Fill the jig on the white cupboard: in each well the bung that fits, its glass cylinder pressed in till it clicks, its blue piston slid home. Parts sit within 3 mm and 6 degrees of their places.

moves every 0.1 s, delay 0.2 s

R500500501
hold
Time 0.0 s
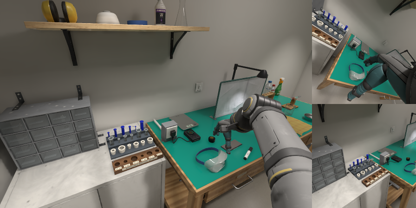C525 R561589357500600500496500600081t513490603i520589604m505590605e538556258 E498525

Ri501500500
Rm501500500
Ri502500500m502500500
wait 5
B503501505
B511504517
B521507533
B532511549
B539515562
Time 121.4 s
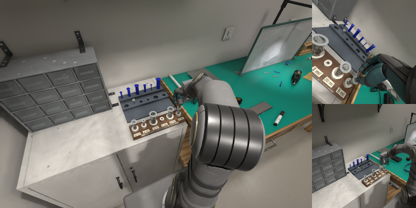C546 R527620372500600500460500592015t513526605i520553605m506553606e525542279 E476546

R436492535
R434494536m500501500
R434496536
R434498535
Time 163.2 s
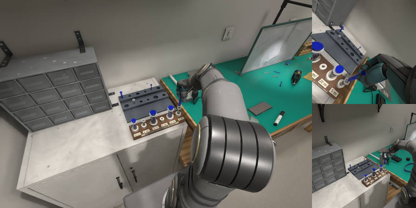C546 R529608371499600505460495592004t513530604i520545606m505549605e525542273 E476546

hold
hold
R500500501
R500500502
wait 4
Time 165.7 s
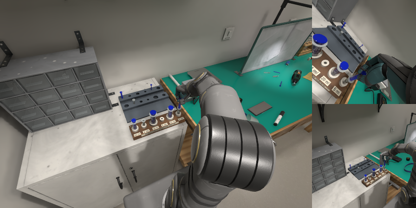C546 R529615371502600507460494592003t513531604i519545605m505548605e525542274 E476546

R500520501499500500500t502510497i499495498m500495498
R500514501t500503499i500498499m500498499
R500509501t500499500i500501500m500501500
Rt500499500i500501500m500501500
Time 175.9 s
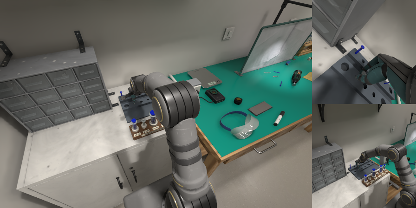C546 R469634392500600500460500592000t513532604i513548605m505537557e511552305 E476546

R501506500t500503499i500497499
Rt500501500i500501500m500500501
Rt500499500m500499501
Rt500498500i500501500
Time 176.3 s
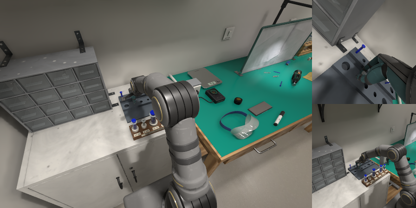C546 R469636392500600500460500592000t513531604i513548605m505537556e511552305 E476546

Rt500497500i500502500
Rt500497500i499503500
Rt500492500i499508500m500500502
Rt500491500i499509500
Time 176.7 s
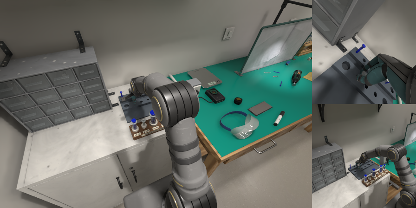C546 R469636392500600500460500592002t513529604i513550605m505536557e510552306 E476546

Ri500507500m500500502
Rt500496500m500500502
hold
Rm500500502
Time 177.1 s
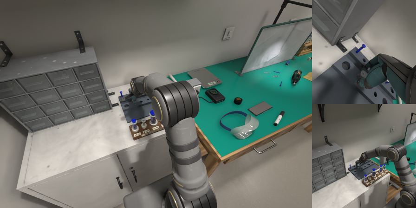C546 R469636392500600500460500592014t512520604i513559605m505536560e510552306 E476546

Rm500500502
hold
hold
hold
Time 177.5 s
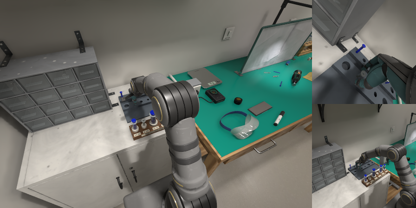C546 R469636392500600500460500592016t512519604i513559605m506536562e510552306 E476546

hold
hold
hold
hold
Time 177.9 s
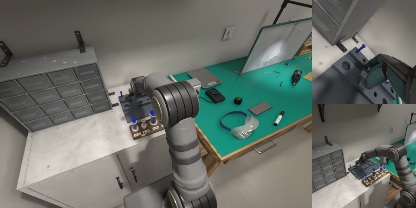C546 R469636392500600500460500592016t512519604i513559605m506536562e510552306 E476546

R500496500
R500489500
R500482500
R500477501
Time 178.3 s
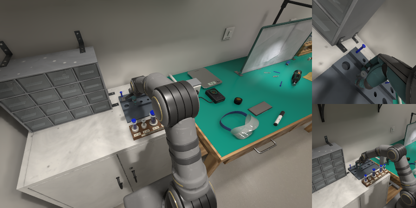C546 R469636392500600500460500592016t512519604i513559605m506536562e510552306 E476546

R501480501
hold
R501495500
R500499500
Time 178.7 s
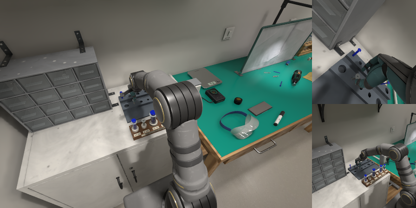C546 R469629392500600500460500592016t512519604i513559605m506536562e511551303 E476546

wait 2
R501499500t500501500i500499500
Rt500505499i500495499m500500499
R501498500t500501500i500499500m499500500
hold
Rt500499500i500501500m500500501
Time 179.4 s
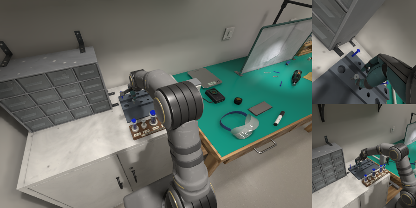C546 R469628392500600500460500592014t512521604i513558605m506536562e512550303 E476546

hold
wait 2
R500507500
R500514500
R500519500
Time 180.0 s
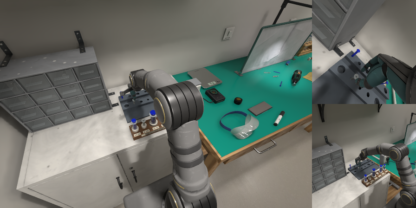C546 R470628392500600500460500592013t512521604i513558605m505536563e512550303 E476546

R501519500t501502500i500498500
R501515501t501504500i500496500
R501510501t500504500
R500506500t500503500i500496500
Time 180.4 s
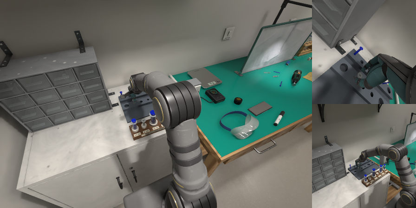C546 R469633392500600500460500592013t513521604i513557605m505536563e511551304 E476546

R500502500t500503500i500496500
Rt500503500i500496500
Rt500503500i500496500
Rt499503500i500495500
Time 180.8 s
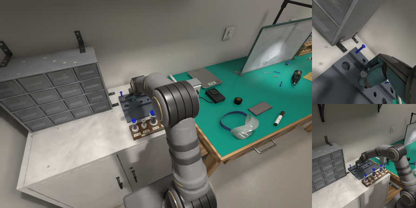C546 R469636392500600500460500592006t513526604i513553605m505536563e510552305 E476546

Rt500503500i501495500
R500497500t500503500i501495500
R500495500t501500500i500498499
Rt501504499i501494498m500500498
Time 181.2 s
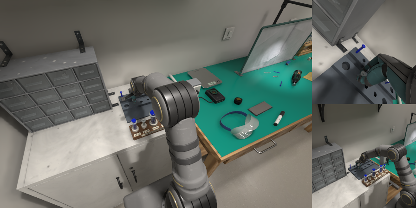C546 R469636392500600500460500592001t513529604i513548606m505536563e510552305 E476546

Rm500500497
Rt500506498
Rm500500497
Rt500504499i500496499m500500497
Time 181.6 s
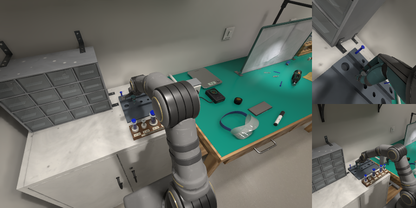C546 R469634392500600500460500592000t513529604i514546605m505536561e511552305 E476546

Rt500503499
R501496500
R501489500
R501477500501500499500
